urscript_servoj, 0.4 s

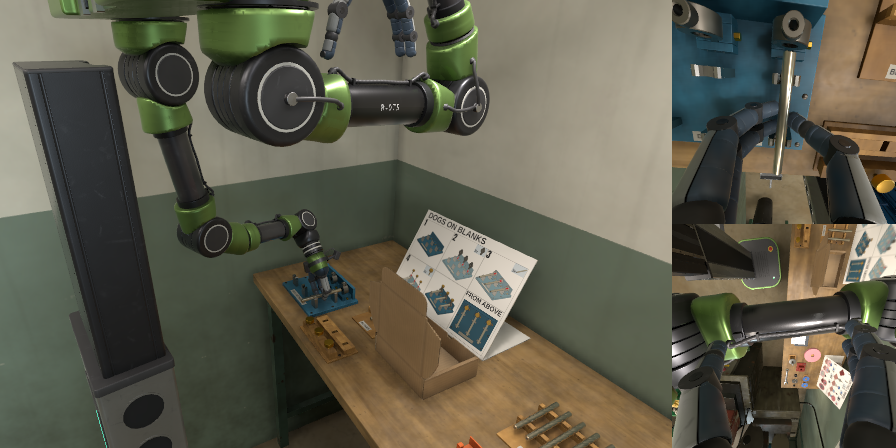R joints 0 78 130 0 112 0, 261 -219 1630, 0 0 -100, 100 0 0, 126, tips 0 -75 146, 12 74 147, -12 74 147. L joints 13 3 79 40 -91 63, 487 234 899, 15 -3 -99, -14 -99 0, 6, tips 0 11 145, 12 -13 147, -12 -12 147. Torso joints 835. Base. Camera -189 -737 1642, 55 74 -39, 80 -60 0
servoj([-0.0057, 1.3578, 2.2750, -0.0049, 1.9558, 0.0024]) # right
rq_move(0) # right
set_thumb([0.000, -0.075, 0.146]) # right
set_index([0.012, 0.074, 0.147]) # right
set_middle([-0.012, 0.074, 0.147]) # right
servoj([0.2290, 0.0531, 1.3829, 0.6993, -1.5953, 1.1041]) # left
rq_move(244) # left
set_thumb([0.000, 0.011, 0.145]) # left
set_index([0.012, -0.013, 0.147]) # left
set_middle([-0.012, -0.012, 0.147]) # left
set_torso([0.835])
set_base([0.000, 0.000, 0.0000])

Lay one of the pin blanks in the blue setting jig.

servoj([0.2280, 0.0530, 1.3829, 0.6991, -1.5944, 1.1042]) # left
rq_move(224) # left
set_thumb([0.000, 0.016, 0.145]) # left
set_index([0.012, -0.018, 0.147]) # left
set_middle([-0.012, -0.017, 0.147]) # left
set_base([0.000, 0.000, -0.0002])
